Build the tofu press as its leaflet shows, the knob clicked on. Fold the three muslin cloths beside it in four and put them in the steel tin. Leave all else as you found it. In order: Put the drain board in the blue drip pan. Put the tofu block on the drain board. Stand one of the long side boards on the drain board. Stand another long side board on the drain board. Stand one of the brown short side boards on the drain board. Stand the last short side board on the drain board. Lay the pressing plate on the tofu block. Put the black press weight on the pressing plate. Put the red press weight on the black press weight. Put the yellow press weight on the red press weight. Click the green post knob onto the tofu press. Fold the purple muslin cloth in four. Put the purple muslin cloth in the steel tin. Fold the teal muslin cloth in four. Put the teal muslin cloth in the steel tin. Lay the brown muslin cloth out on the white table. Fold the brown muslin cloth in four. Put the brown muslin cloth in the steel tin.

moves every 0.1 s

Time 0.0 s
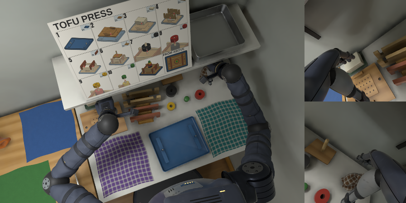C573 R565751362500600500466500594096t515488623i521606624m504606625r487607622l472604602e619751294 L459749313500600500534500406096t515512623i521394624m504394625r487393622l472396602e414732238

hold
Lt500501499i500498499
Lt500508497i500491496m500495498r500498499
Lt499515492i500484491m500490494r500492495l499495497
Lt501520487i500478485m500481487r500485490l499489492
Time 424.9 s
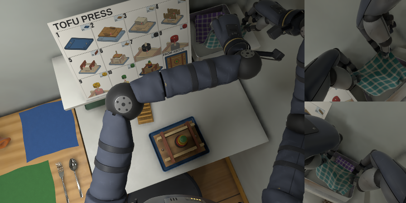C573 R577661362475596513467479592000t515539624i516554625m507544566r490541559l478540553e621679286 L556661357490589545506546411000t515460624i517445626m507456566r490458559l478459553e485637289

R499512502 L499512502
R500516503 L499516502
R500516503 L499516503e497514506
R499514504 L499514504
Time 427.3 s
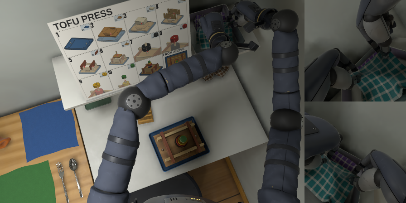C573 R575688384475596513467479592000t515539624i516554625m507544566r490541559l478540553e611686289 L554688379489589545506545411000t515460624i517445626m507456566r490458559l478459553e490659294

R499508510 L499508510
R498508510 L499508510
R499508510 L499508509
R499507509 L499508508
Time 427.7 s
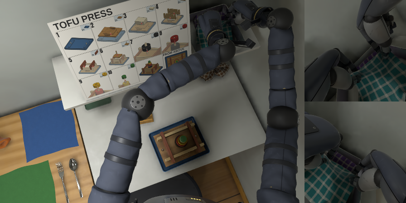C573 R574691389475596513467479592000t515539624i516554625m507544566r490541559l478540553e608684290 L553691383490589545506545411000t515460624i517445626m507456566r490458559l478459553e492661294

R499505507 L499506507
R499504505 L499504505
R500503503 L499503504
R500501502
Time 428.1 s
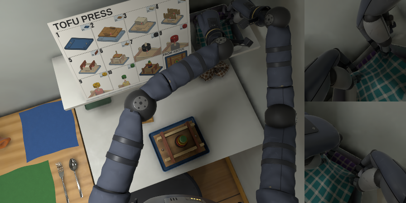C573 R574694391475596513467479592000t515539624i516554625m507544566r490541559l478540553e606683291 L553694386490589545506545411000t515460624i517445626m507456566r490458559l478459553e494663294

hold
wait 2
Rt500504499i500496499l501500501 Lt500496499i500504498r500501501l501500501
Rt500499500i500502500m499500502r500500502l501499503 Lt500502500i499499499m500500504r500502503l501501502
Rt500493500i499508500m500498505r501497504 Lt500508500i499493500m499500506r500500504l500501503
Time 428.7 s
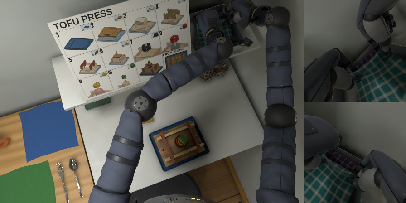C573 R574694391475596513467479592000t515539624i516555625m507544567r490541559l479540554e606683291 L553694386490589545506546411000t515461624i516445625m507456567r490459560l479459554e494663294

Rt500491500i499510500m499500507r500499506 Lt500510500i499491500m499500504r500500504l500500504
Rt500492500l500500502 Lm500500502r500499503l500500503
Rm500500502r500501503 Lm500500502r500500502
Rm500500502l500500502 Lr500500502l500500501
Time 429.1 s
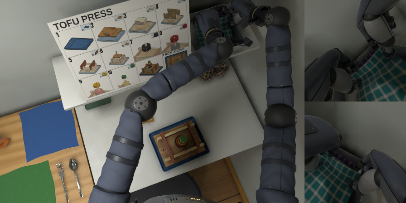C573 R574694391475596513467479592008t515530624i515564625m506544573r490540565l479539557e606683291 L553694386490589545506546411008t515470624i515437625m506456572r490458564l478460558e494663294

Rm500500501r500500501l500500502 Lm500500502r500501501l500501501
hold
Lm500500501r500501501
Rl501500501 Ll501500501
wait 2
R499499502 L500499502
R498498505 L499498505
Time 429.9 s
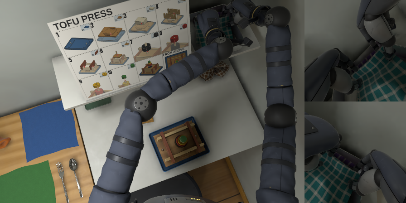C573 R574693392475596513467479592009t515529624i515564625m506544574r490540566l479539559e605683291 L553693386489589545506546411010t515471624i515436625m506456574r490460566l479461560e494663294

R498497506 L498497507
R498497506 L498497507
R498497507 L499497506
R498496506 L499496505
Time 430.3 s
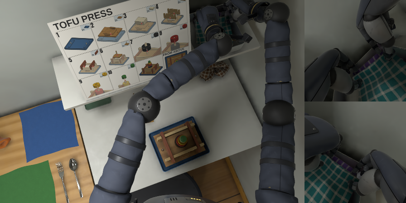C573 R573692395475596513467479592009t515529624i515564625m506544574r490540566l479539559e602678293 L552692389490589545506545411010t515471624i515436625m506456574r490460566l479461560e497663293

R499494504500500500500 L498493504
R499491502 L499491502
R499488501 L500489501
R500486500 L500487500
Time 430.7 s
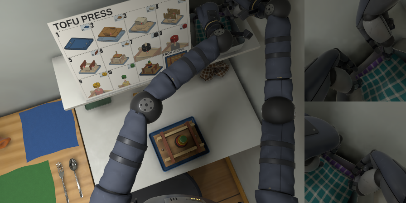C573 R573689396475596513466479592009t515529624i515564625m506544574r490540566l479539559e599673294 L552689391490589545506545411010t515471624i515436625m506456574r490460566l479461560e498662292

R501486499 L500485499
R501487499 L500486499
R501488497 L500488497
R500488495 L501489495
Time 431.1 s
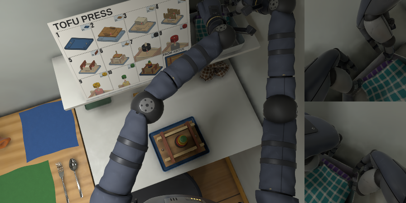C573 R573684396475596513467479592009t515529624i515564625m506544574r490540566l479539559e599669294 L552684390490589545506545411010t515471624i515436625m506456574r490460566l479461560e498660292

R502490491 L501489491e493490501
R503491487 L502490486e489489502
R504491483 L502491482e487490503
R504491481 L503491480
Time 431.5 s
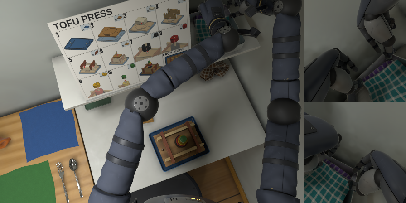C573 R574679390475596513467479592009t515529624i515564625m506544574r490540566l479539559e604674292 L553679385490589545506546411010t515471624i515436625m506456574r490460566l479461560e494655292

R505490479 L503490479
R505489477 L503489478
R505489477 L503489478
R505490479 L503490478
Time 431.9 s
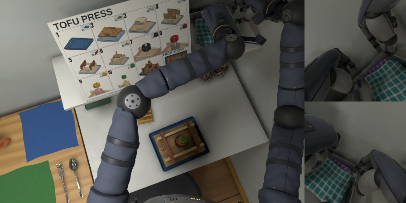C573 R576674381475596513467479592009t515529624i515564625m506544574r490540566l479539559e612679290 L554675375490589545506546411010t515471624i515436625m506456574r490460566l479461560e489652293

R504491481 L503490481
R503491483e512500496 L502491483
R503493486 L502493485
R503494488 L502494487e497492498
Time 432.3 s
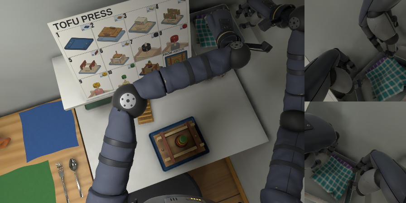C573 R578671374475596513467479592009t515529624i515564625m506544574r490540566l479539559e617681287 L555671368490589545506546411010t515471624i515436625m506456574r490460566l479461560e487649293

R502495490 L501495490
R501496491 L501496492
R501497493 L501497494
R501498496 L501498495
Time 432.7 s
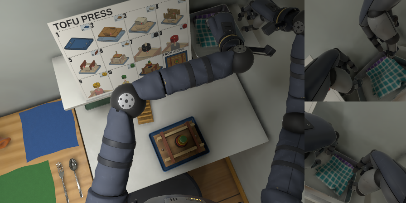C573 R579669370475596513467479592009t515529624i515564625m506544574r490540566l479539559e619682286 L556669364490589545506546411010t515471624i515436625m506456574r490460566l479461560e486647292

R501498498
R500499499
L499499500
hold
hold
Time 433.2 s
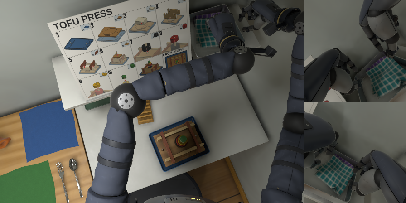C573 R579669369475596513467479592009t515529624i515564625m506544574r490540566l479539559e620681286 L556669363490589545506546411010t515471624i515436625m506456574r490460566l479461560e486647292

hold
R500500498t500492500i500508500 L500500498t500508500i500492500
R501500496 L500500496
R502501492 L500501492
R503501488 L500501487
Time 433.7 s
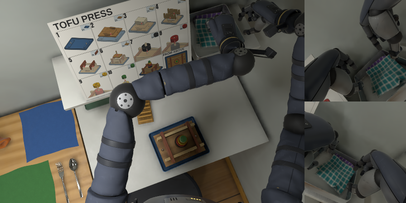C573 R579669368475596513467479592020t515522624i516572625m506544574r490540566l479539559e621683286 L556669362490589545506546411020t515478624i515428625m506456574r490460566l479461560e486647292

R503501483 L500502483
R504502479 L500502479
R505503476 L501502475e494495499
R506503473 L500502472e494494499
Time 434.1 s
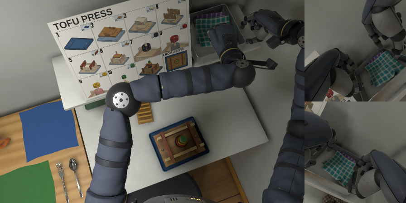C573 R581670359475596513467479592021t515522624i515572625m506544574r490540566l479539559e626687282 L556670353490589545506546411021t515478624i515428625m506456574r490460566l479461560e483646292

R507503471 L500503470e495496499
R507503471t500498500i500502500 L500504470t501505500i500495500e496499500
R507505472499500500500 L498505472499501500500t501507500i500493500e494498500
R507508473499501500500 L495507474498502500500t500507500
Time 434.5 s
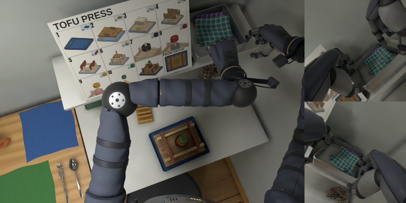C573 R584672347475596513467479592023t515520624i516574625m506544574r490540566l479539559e633692276 L556672340490589545506546411027t515482624i515424625m506456574r490460566l479461560e481644292

R507511476498502499500 L491511478497504499500
R507514478498504499500 L487514481497506499500
R508516480498505499500 L484516484497507499500
R508518481498504499500 L483516485496507498500
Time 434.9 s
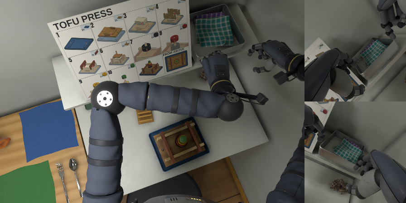C573 R588678337477596513472481594024t515520624i516574625m506544574r490540566l479539559e639697268 L551677332495590543499543410032t515486624i515421625m506456574r490460566l479461560e472647294

R509518481498504499500 L483516484496507498500
R509518480498505499500 L483516484496508499500
R509517480497505499500 L484517485496508499500
R508518481497505499500 L483517485496507499500e474508498
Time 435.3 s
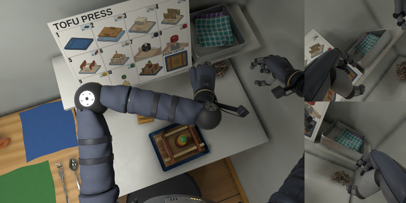C573 R592685328479597512478484596024t515520624i516574625m506544574r490540566l479539559e645701260 L544684325502593538490538408032t515486624i515421625m506456574r490460566l479461560e460652294

R506521484498504499500 L483516486496506499500
R505524487499504499500 L483516487495505499500
R503529492499503498500 L482516488495503500500
R500533496500503498500 L482515490495502501500
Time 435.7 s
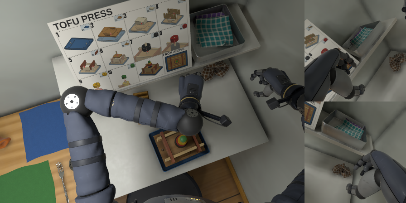C573 R594696323482598511484486598024t515520624i516574625m506544574r490540566l479539559e649706250 L537692319506595532483532407032t515486624i515421625m506456574r490460566l479461560e450656293

R498535497500503498500 L482515491495502501500
R498535497500502497500 L482515490495501501500
R498536498500502497500 L482515490495501501500
R498536498500503498500 L482515490495501501500
